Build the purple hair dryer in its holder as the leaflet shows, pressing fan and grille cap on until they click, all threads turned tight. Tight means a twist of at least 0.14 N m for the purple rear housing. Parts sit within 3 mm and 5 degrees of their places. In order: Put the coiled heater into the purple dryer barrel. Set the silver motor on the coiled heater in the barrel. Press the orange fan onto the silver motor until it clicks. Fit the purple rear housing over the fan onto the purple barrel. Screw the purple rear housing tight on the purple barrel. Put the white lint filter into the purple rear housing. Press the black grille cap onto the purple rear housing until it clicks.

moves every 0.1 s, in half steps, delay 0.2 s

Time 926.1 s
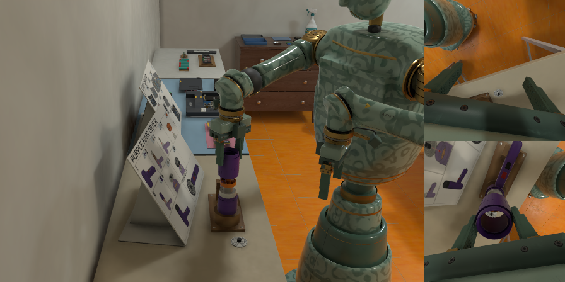C525 R511644530499600500577501564058e527606598 L576642496501600500451501413110e637592459

R500510502498500500500
R502518502
R502524502
R502526502
R500536502
R500546502
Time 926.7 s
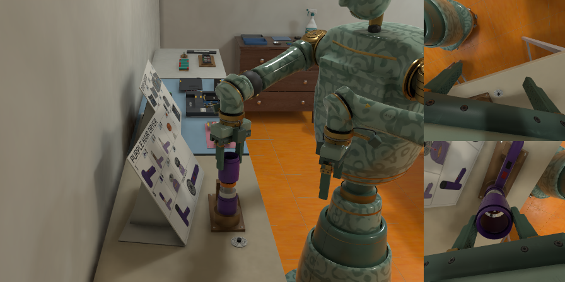C525 R511648531499600500577501564058e528609599 L576642496501600500451501413110e637592459

R500550500
R500548500
R502538500
R502526500
R500512500
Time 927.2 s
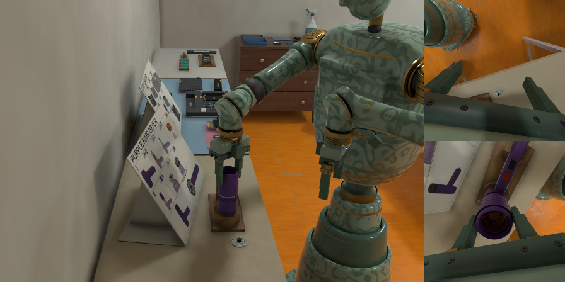C525 R511660531499600500577501564058e530615600 L576642496501600500451501413110e637592459

R500508502
hold
hold
R500508502498542500500
R500508502498584500500
R500508502500602498500
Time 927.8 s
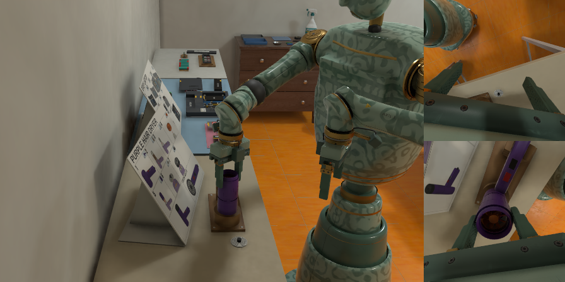C525 R511661531499600500577501564058e530616600 L576642496501600500451500413110e637592459

R500508502500602498500
R502508502500604498500
R502506502500604498500
R502506502498604498500
R502506502498604498500
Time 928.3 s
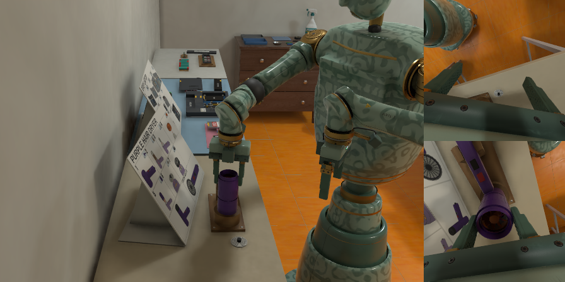C525 R511662531499600500597501476058e530615600 L576642496501600500451500413110e637592459

R502506502500604498500e500506502
R502506502500604498500
R502506502498604498500
R502506502498604498500
R502506500497604496500
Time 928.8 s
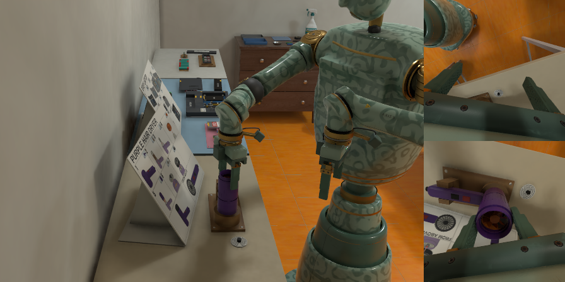C525 R511662531498600500538501408058e529615600 L576642496501600500451500413110e637592459

R502506500497600496500
R502506500498588498500
R502506500498568498500
R502506500498540498500
hold
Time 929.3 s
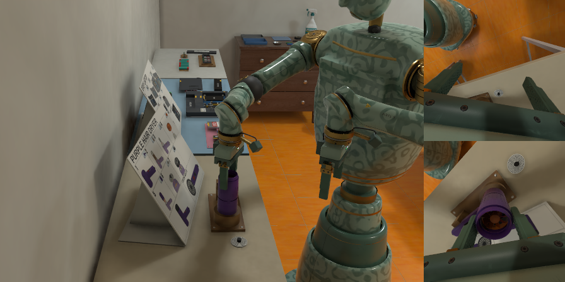C525 R511662531499600500461500408058e528613600 L576642496501600500451500413110e637592459

hold
hold
R502506500498500500516
hold
hold
hold
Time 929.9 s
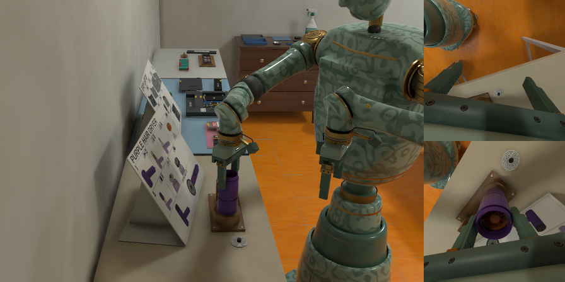C525 R511662531499600500446500416069e528613601 L576642496501600500451500413110e637592459

R502496502500478500500
R502498500500436500500
R500500500500406500500
R500500500500396502500
R500498500500394502500
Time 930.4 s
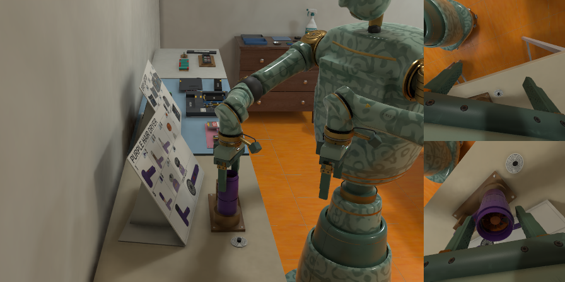C525 R511663531499600499464499407074e528614601 L576642496501600500451500413110e637592459

R502498502500392502500
R500500502500394502500
R500500500500394500500
R500498500502394500500
R502498500502394502500
